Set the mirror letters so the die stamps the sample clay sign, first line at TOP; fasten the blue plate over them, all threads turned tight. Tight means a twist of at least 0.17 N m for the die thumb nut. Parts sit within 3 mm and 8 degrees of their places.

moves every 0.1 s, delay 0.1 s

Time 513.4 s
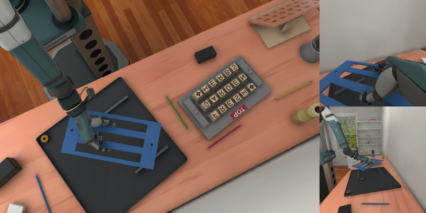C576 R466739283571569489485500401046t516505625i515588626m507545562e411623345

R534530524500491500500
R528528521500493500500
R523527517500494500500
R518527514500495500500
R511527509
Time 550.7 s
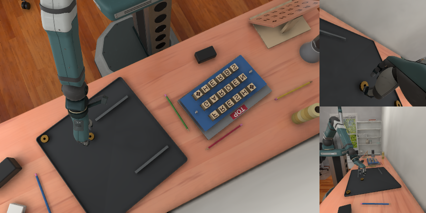C576 R439761287500600500487500401021t515521624i516572625m506543574e447635368

R499511501
Rt500499500
hold
hold
R499505500
R498511499
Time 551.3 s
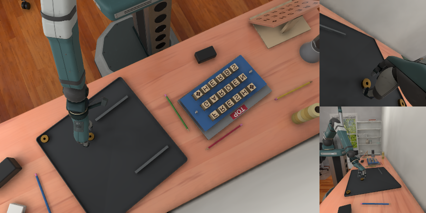C576 R439765287500600500486500401025t515519624i515574625m506543574e446639365

R498513499
R499511500
R500507501
R500503500
hold
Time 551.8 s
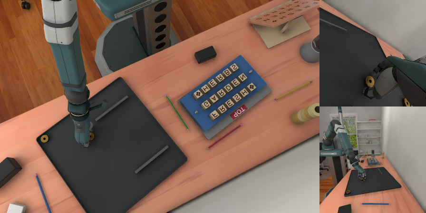C576 R438770287500600500486500401025t515519624i515574625m506543574e445643363

hold
Rt500505500i499496500
hold
Rt500505500i500496500
Rt500504500i500495500
Rt500504500i500495500m500501501
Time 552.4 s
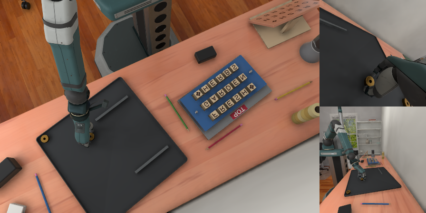C576 R438770287500600500486500401018t515524624i515571625m506543573e445643363

Rt500504500i500495500
Rt500501500i500499500
Rt501504499i501495499m500500499
Rt501508498i501491498m500500497
Rt501510497i501490497
Rm500500497
Rt500511498i501489498m500500497
R500498500m500500497
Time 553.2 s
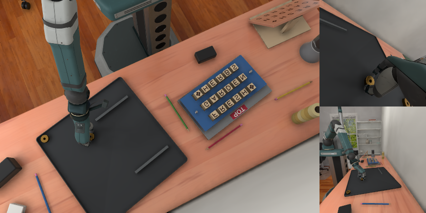C576 R438770287500600500486500401014t515526624i515567625m506544571e445643363

R500493500m500500497
R500486500
R500476500m500500497
R501468501
R508463501500499500500t501510497m500500497
